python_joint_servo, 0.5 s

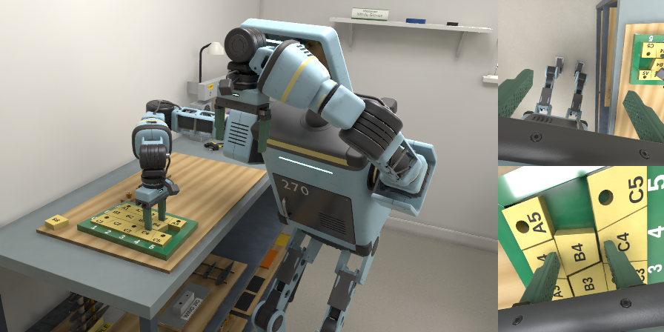R joints -47 108 72 122 -88 84 128, 419 -344 893, -1 0 -100, 98 21 -1, 55. L joints 150 1 -73 69 -65 115 -102, 431 -35 1225, 1 0 -100, 0 -100 0, 110. Torso joints 380. Base. Camera 1132 492 1513, -76 -54 -37, -60 80 6
right.servo_j([-0.826, 1.893, 1.262, 2.129, -1.543, 1.463, 2.230])
right.gripper.move(0.055)
left.servo_j([2.623, 0.012, -1.279, 1.200, -1.128, 2.008, -1.774])
left.gripper.move(0.110)
torso.move(0.380)
base.move(0.000, 0.000, 0.000)

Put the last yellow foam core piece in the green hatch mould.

right.servo_j([-0.789, 1.887, 1.273, 2.111, -1.509, 1.499, 2.209])
left.servo_j([2.623, 0.011, -1.279, 1.199, -1.129, 2.008, -1.774])
